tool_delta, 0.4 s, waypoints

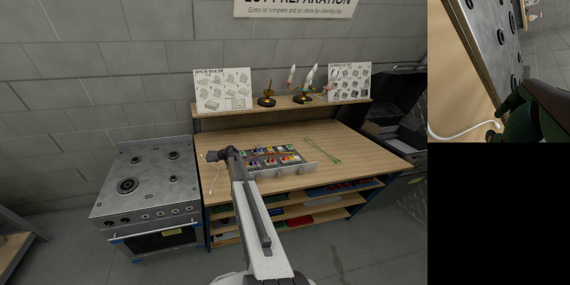R -16 758 768, -5 80 60, -100 -1 -7, 8, tips 15 28 122, 15 66 123, 6 36 87, -8 32 78, -18 32 70. Base. Camera 825, 0 61 79, 100 0 0

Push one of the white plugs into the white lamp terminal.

R401570573486470490501t499500500i500500500m500500500r500500500l501500500 B500500500
